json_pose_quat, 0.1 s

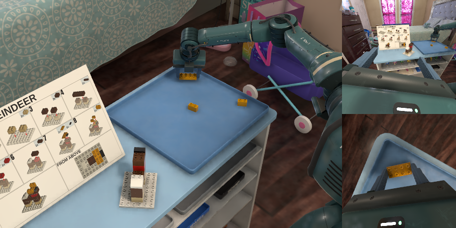R 422 -674 28, 0 -36 -93, -100 1 0, 63. L 361 292 266, 63 -78 -7, -77 -59 -24, 110. Base. Camera 482 741 1039, 0 -76 -65, -100 -1 2
{"right": {"position": [0.422, -0.674, 0.028], "rotation": [0.132, 0.692, -0.698, 0.130], "gripper": 0.063}, "left": {"position": [0.361, 0.292, 0.266], "rotation": [0.217, 0.616, -0.395, 0.647], "gripper": 0.110}, "base": [0.000, 0.000, 0.000]}

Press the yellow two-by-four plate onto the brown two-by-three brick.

{"right": {"position": [0.423, -0.673, 0.056], "rotation": [0.129, 0.716, -0.673, 0.136], "gripper": 0.053}}
